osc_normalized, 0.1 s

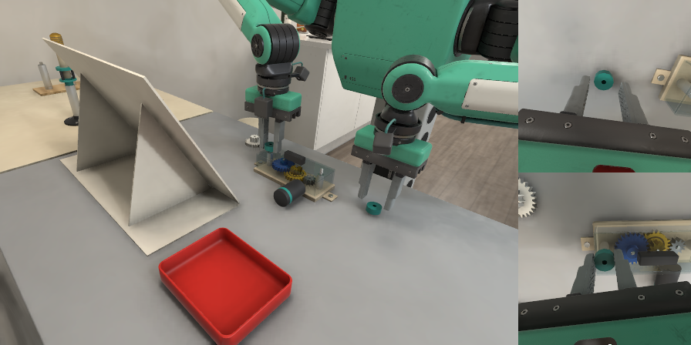R 517 -26 62, 0 0 -100, -22 98 0, 25. L 484 220 37, 0 -1 -100, 7 -100 1, 40. Base. Camera 960 406 354, -59 -62 -51, -74 68 3

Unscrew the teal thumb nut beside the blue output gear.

[0.000, 0.000, 0.000, 0.000, 0.000, 0.328, 1.00, 0.004, 0.002, 0.006, 0.000, 0.000, 0.000, 0.27, 0.000, 0.000, 0.000]
